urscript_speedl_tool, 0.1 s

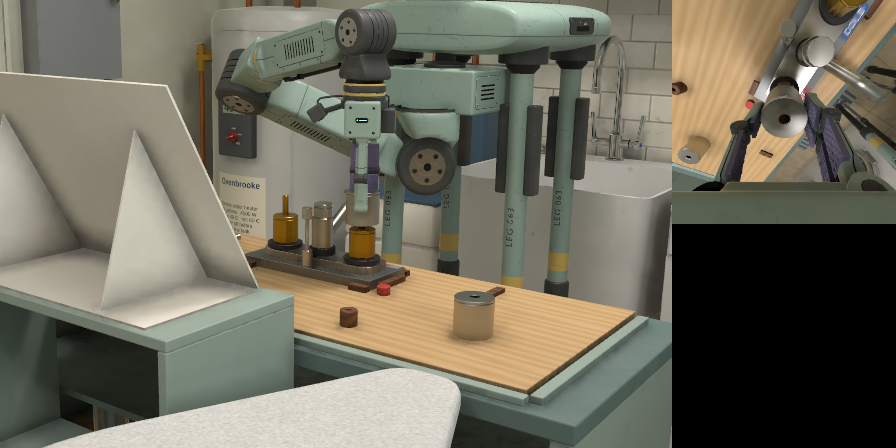R 45 270 1397, 0 100 -1, 11 0 99, 50. Camera 412, 0 22 98, 100 -2 0

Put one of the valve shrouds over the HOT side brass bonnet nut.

speedl(in_tool([0.000, 0.000, 0.025, 0.00, 0.00, 0.00]), a=5)
rq_move(167)
